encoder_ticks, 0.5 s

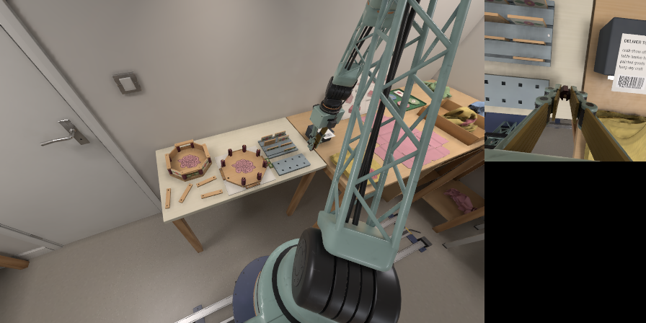R joints 40 45 114 1 21 -38, 569 -449 81, 1 0 -100, -4 -100 0, 21. Torso joints 163. Camera 50 183 807, 59 -23 -78, -36 -93 0
2502,2556,3348,2054,2285,1611,21,163

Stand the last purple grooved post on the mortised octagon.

2420,2478,3432,2046,2282,1596,1,163
